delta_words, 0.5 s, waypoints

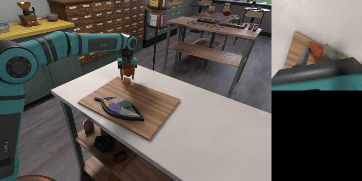R -40 528 929, 0 100 0, 99 0 12, 54. Camera 1427, 1 56 83, 100 -2 0

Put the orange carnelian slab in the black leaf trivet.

R down 2 close 20
